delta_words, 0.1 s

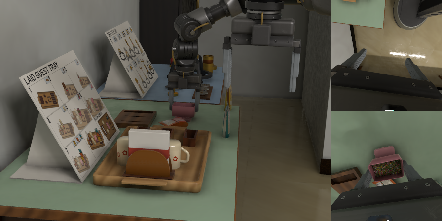R 73 504 1853, 0 100 0, 98 0 -21, 80. L 181 222 1000, 0 100 0, 97 0 -25, 110. Base. Camera 546, 0 27 96, 100 -2 0

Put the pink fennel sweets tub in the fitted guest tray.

R left 2 up 29 near 10 tipaway 0 close 6 L right 0 B500500500
